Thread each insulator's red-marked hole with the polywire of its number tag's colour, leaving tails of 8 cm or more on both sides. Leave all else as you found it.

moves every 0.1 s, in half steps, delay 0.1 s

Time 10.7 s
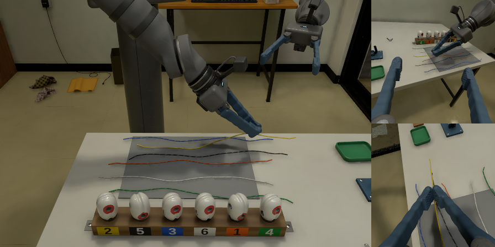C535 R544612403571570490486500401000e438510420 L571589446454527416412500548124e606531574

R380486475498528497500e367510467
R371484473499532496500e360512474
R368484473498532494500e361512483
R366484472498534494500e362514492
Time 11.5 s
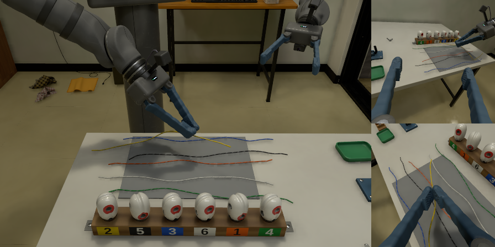C535 R505607395566566464453499412000e396513414 L571589446454527416412500548124e606531574

R366484472497534495500e363534532
R366484472497534495500e365532540
R366484472497534495500e368534551
R366484472497534495500e372534560
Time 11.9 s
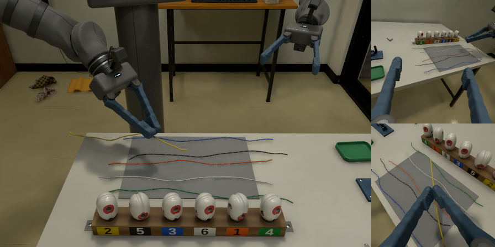C535 R480604391559563450436499423000e369518421 L571589446454527416412500548124e606531574

R365486471497534495500e381530563
R371492466497536495500
R398510463497536495500
R432528459496536498500
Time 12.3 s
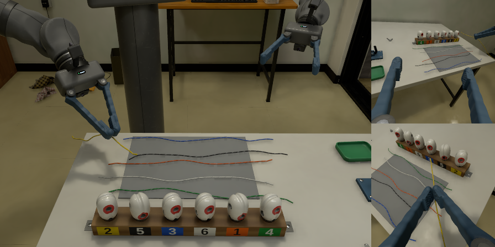C535 R461602387551561440424500435000e355522429 L571589446454527416412500548124e606531574

R466540460496532498500
R489542466496526498500
R502530477497518499500
R502518489
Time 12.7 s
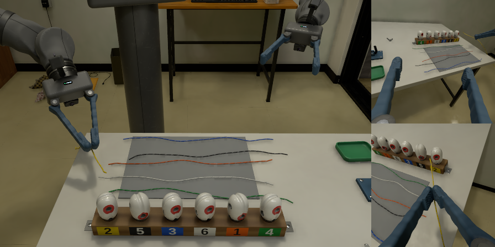C535 R453608380540559430413500451000e355529429 L571589446454527416412500548124e606531574

hold
hold
hold
hold
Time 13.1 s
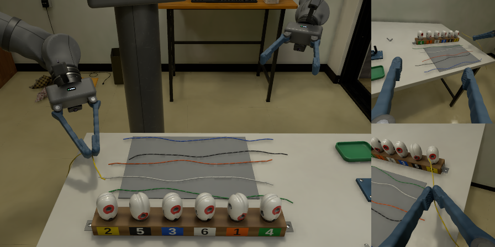C535 R453609379537559428412500453000e356530429 L570589446454527416412500548124e606531574

hold
hold
hold
hold
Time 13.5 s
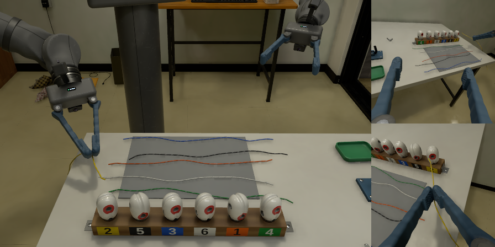C535 R453610379537559428411500453000e356530429 L571589446454527416412500548124e606531574

hold
hold
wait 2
R502498496506504501500
R504496492512508504500
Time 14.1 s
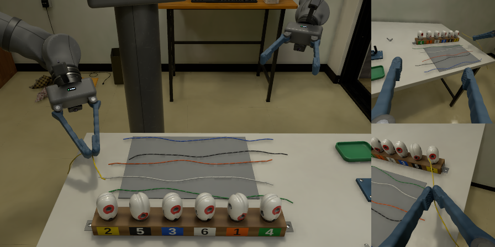C535 R453610379537559428412500453000e356530429 L571589446454527416412500548124e606531574

R509494489520514508500
R511492488528518513500
R513492487529520514500
R511490488531522513500
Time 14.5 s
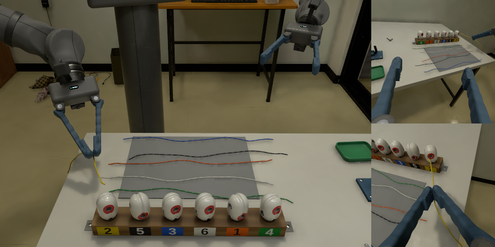C535 R454609378531566432409501459000e360526426 L571589446454527416412500548124e606531574

R510492491525518512500
R508494494520514508500
R505496497
hold
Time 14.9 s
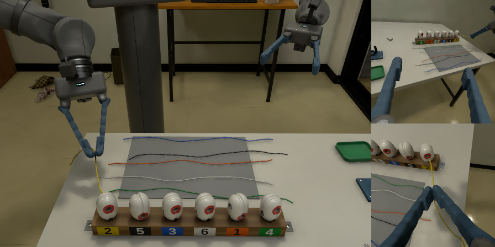C535 R456608376520577440405500469000e368520422 L571589446454527416412500548124e606531574

hold
hold
hold
R503496501
R506494501
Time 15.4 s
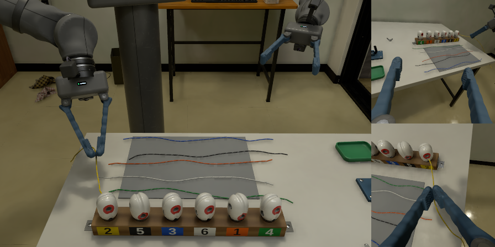C535 R456607376519579442405500470000e370519421 L571589446454527416412500548124e606531574

hold
R504496502
hold
hold
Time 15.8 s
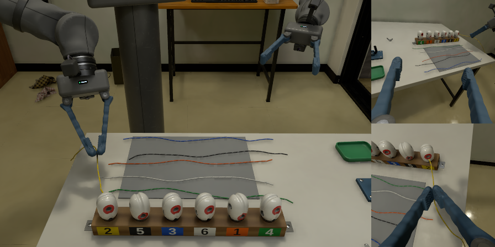C535 R457607376519579442405500470000e370518421 L571589446454527416412500548124e606531574

hold
R503500493
R505500487
R508500483
R509500482
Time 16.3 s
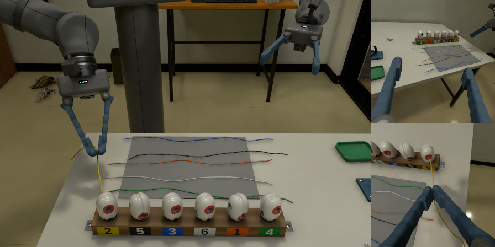C535 R457606375518579441405500470000e371518420 L571589446454527416412500548124e606531574

R509500482
R508500480
R509500477
R511500473
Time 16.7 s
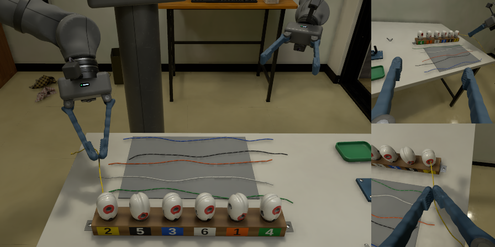C535 R459606372518579442405500470000e372518420 L571589446454527416412500548124e606531574

R514502467e522496493
R516506460497498499500e522500493
R515512451493494497500
R514516445488490496500
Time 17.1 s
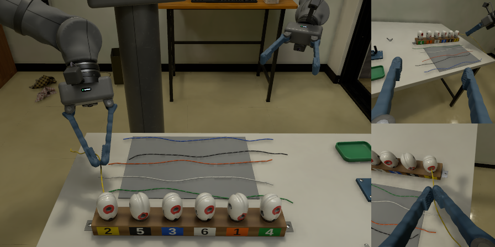C535 R461607366519579441405500470000e376518419 L571589446454527416412500548124e606531574

R513518443487488495500
R512514446487488495500
R509510463
R505506479
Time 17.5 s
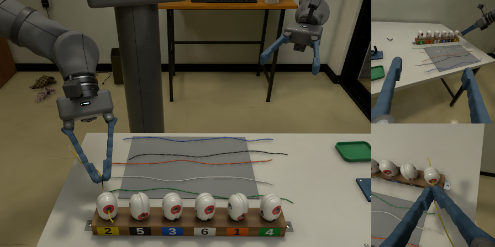C535 R463609358524575438406500465000e376521418 L571589446454527416412500548124e606531574

R502502492497498499500
hold
hold
R500500500500500500528
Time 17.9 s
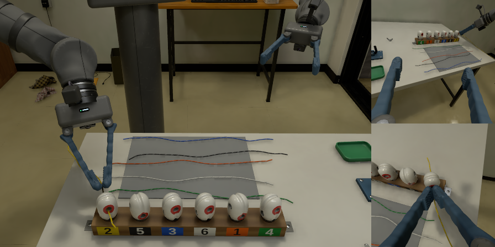C535 R463610356525573437407500463000e377523418 L571589446454527416412500548124e606531574

hold
hold
hold
hold
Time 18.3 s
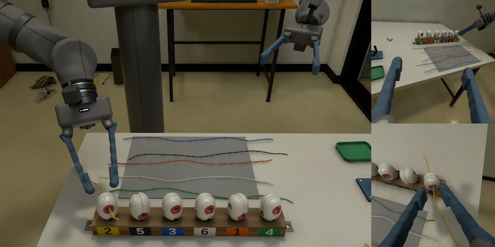C535 R463610356525573437407500463028e377523418 L571589446454527416412500548124e606531574

hold
R498502501500498500500
R495510511499492498500
R487520523497484499500
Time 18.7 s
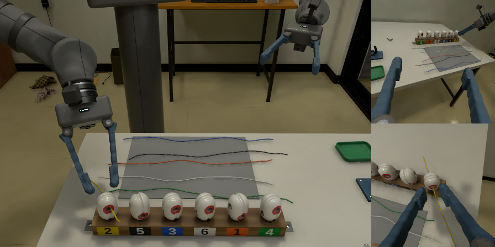C535 R463610356526573437408500462028e376523419 L571589446454527416412500548124e606531574

R479532541496474498500
R471540553495468496500
R463544563496468498500
R456544568496474498500
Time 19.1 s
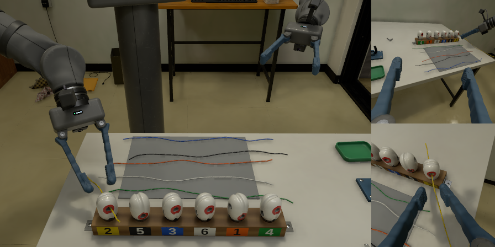C535 R459616363536571440414500448028e367527423 L571589446454527416412500548124e606531574

R459536561499482498500
R464528551499488498500
R478516532
hold
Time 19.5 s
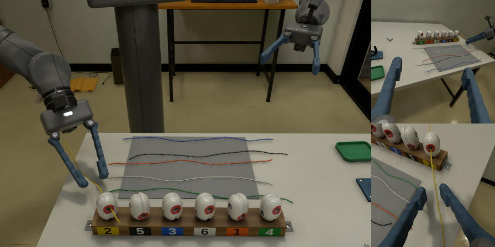C535 R453621372541570442419500441028e358530427 L571589446454527416412500548124e606531574

hold
hold
hold
R500500500501500502472
R500500500
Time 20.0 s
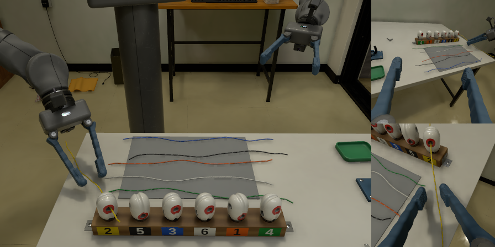C535 R453621373542570443419500441028e358530428 L571589446454527416412500548124e606531574

R500500500
R500500500500500500500
hold
hold
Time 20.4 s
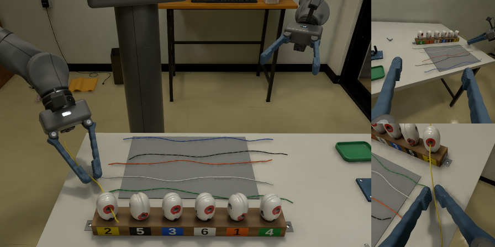C535 R453621373542571443419500441000e358530428 L571589446454527416412500548124e606531574

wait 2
R503496493
R512488482503504501500
R520482469504506502500
R526476463505510504500
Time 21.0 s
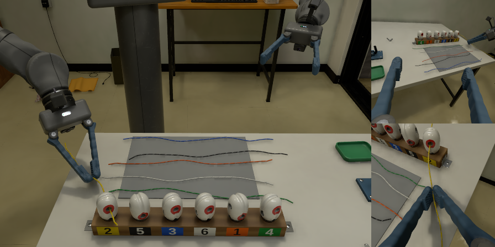C535 R454620371541571443419500442000e360529426 L570589446454527416412500548124e606531574

R528476459505510504500
R529476457505512504500
R529478457505512504500
R528478455505512504500
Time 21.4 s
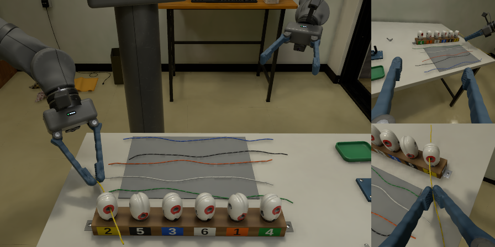C535 R458617366537573443416500446000e365526423 L571589446454527416412500548124e606531574

R526480456505512504500
R524482457505512504500
R521488467505510504500e547476483
Re531482489
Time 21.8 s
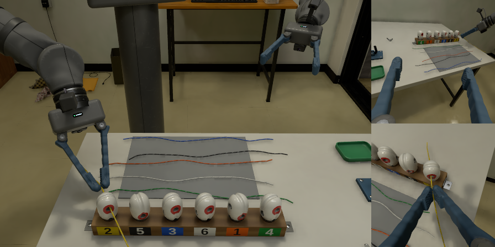C535 R462614358531576443412500452000e375521419 L571589446454527416412500548124e606531574

hold
R501500497500502500500
hold
hold
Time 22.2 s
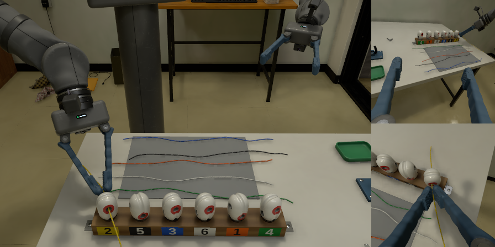C535 R463613356529577443411500454000e377520418 L570589446454527416412500548124e606531574

hold
hold
hold
hold
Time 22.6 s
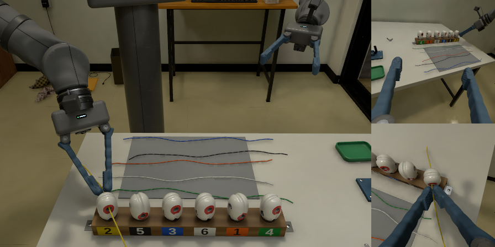C535 R463613356529577443411500454000e377520418 L571589446454527416412500548124e606531574

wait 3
R500498500500500500516
hold
hold
R500500500
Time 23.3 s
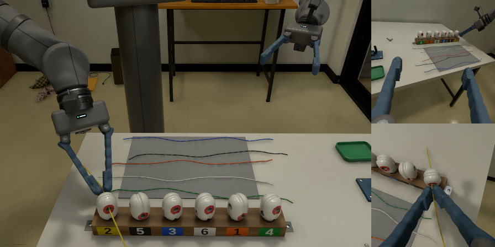C535 R463613356529577443411500454006e377520418 L571589446454527416412500548124e606531574

hold
hold
R498492504
R492472520
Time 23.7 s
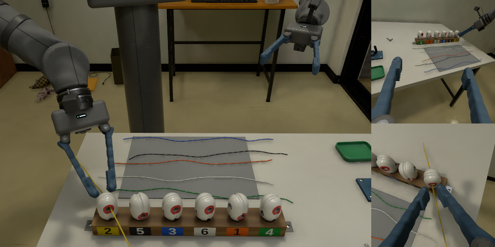C535 R463613356529577443411500454016e377520418 L571589446454527416412500548124e606531574

R499456537500496500500
R527458554499484498500
R564472563499472498500
R595494566498460497500
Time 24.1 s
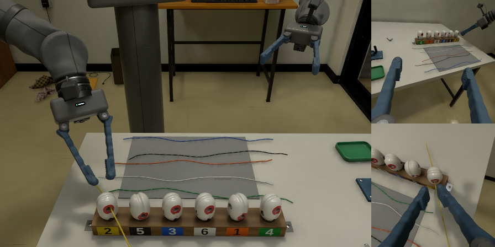C535 R464608361531576443412500452016e374517419 L570589446454527416412500548124e606531574

R616510569499454496500
R625520568499450496500
R630520567499450496500
R632522568498450497500
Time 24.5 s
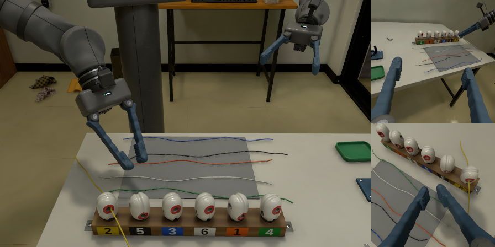C535 R481608371545575452426501433016e380517417 L571589446454527416412500548124e606531574

R632522568497450495500
R631522569498450494500
R631522569498450494500
R631522569498450494500
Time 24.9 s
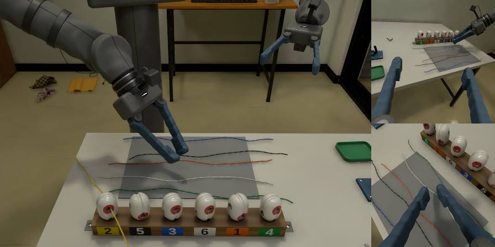C535 R504612383559573467450501413016e398519414 L570589446454527416412500548124e606531574

R631522569498448497500
R631520569498450497500
R628520568497450495500
R627520567497450495500
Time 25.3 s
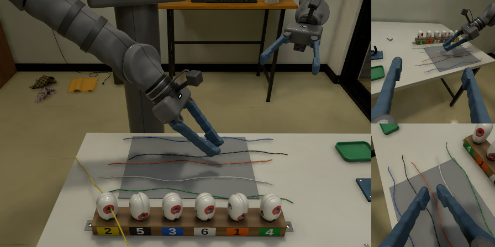C535 R523615392567572482473501404016e415516414 L570589446454527416412500548124e606531574

R615524563499454496500
R593526548498464497500
R562534535499476498500
R535542520499486498500
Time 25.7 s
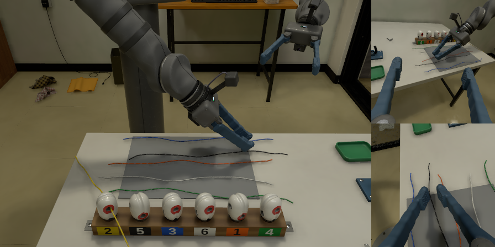C535 R544620402571570500500500400016e443515422 L571589446454527416412500548124e606531574

R516542509
Re500534500
hold
R500506500
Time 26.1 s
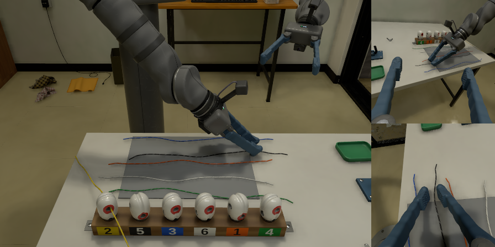C535 R547625404571570503505500400016e446520423 L571589446454527416412500548124e606531574

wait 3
R500506500500500500492
R500506500500500500492
R500506500500502500492
hold
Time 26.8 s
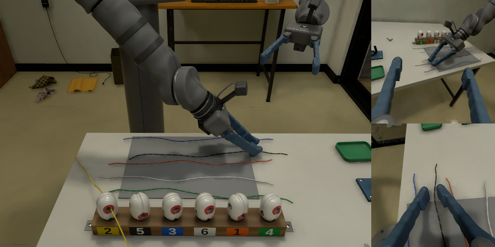C535 R547626404572570503505500400016e445521422 L570589446454527416412500548124e606531574

hold
R501504497500500500495
hold
hold
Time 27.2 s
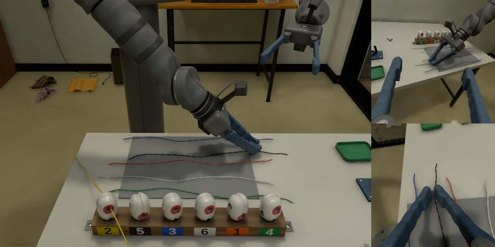C535 R547626404572570503504500400006e444521422 L570589446454527416412500548124e606531574

hold
hold
R499492498
R498468494500502500500
R499446488500508500500
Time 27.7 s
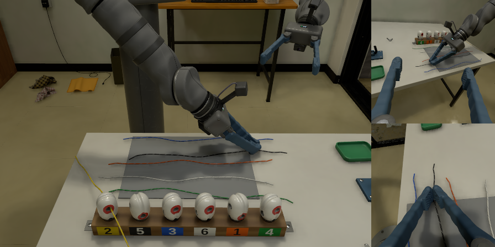C535 R547626404572570503504500400000e445521422 L571589446454527416412500548124e606531574

R500436478500522500500
R501442473500532500500
R501454473500532500500
R499466477500526500500
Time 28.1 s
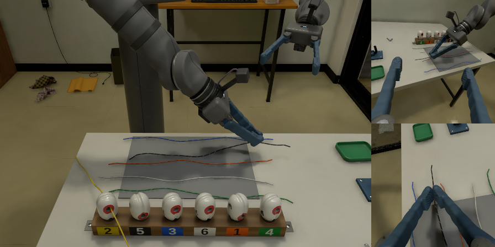C535 R547616401572570494492500400000e442514421 L571589446454527416412500548124e606531574

hold
hold
hold
hold
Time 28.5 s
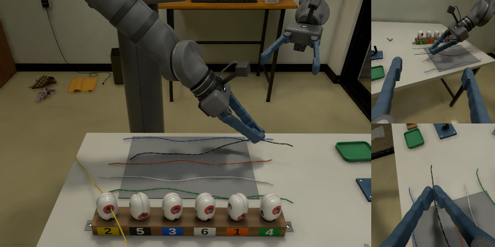C535 R546613399571570488484500401000e439513420 L571589446454527416412500548124e606531574

hold
R479498495500506500500
R454494490500514500500
R422488480499522498500
R397484476498530497500e350552464
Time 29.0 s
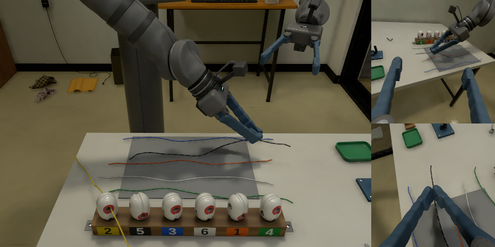C535 R542613398570570485479500402000e430515417 L571589446454527416412500548124e606531574

R381478469497534495500e336558471
R369478467497536495500
R367476467497538495500
R367478467497538495500
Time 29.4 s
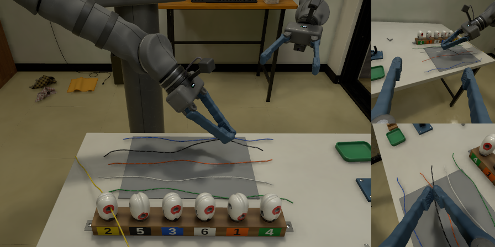C535 R523610393567568471462499408000e405523414 L571589446454527416412500548124e606531574

R367478467497538495500
R364478466497538495500
R365478468497538495500
R365480468497538495500
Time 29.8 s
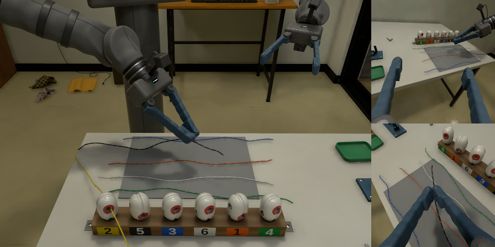C535 R504606389562566458445499416000e389526415 L571589446454527416412500548124e606531574

R365480468497538495500
R367484467498540497500
R380494465498540497500
R401510463498538497500
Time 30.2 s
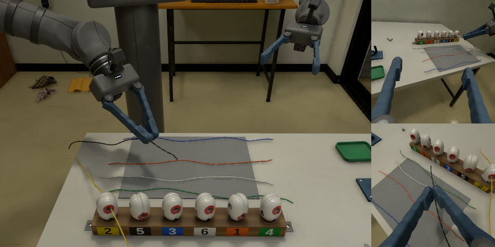C535 R482603384554564445429499430000e371528421 L571589446454527416412500548124e606531574

R435536464498534497500
R465554463496528498500
R490560468496524498500
R502556474497518499500
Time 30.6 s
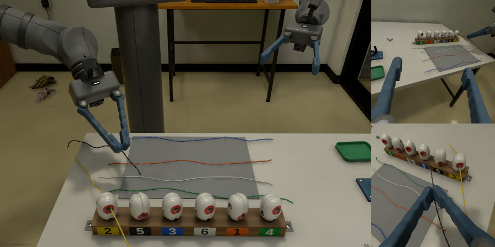C535 R469608378542562434416500446000e366535424 L571589446454527416412500548124e606531574

R503538483497512499500
hold
hold
hold
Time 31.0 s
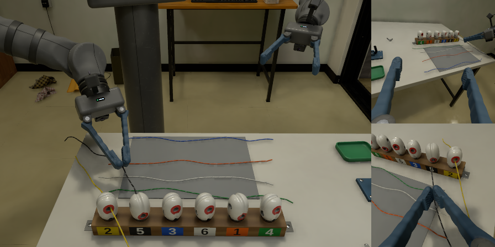C535 R470614375538561431412500452000e369539424 L571589446454527416412500548124e606531574

R500502500
hold
hold
R503500491
R505498479
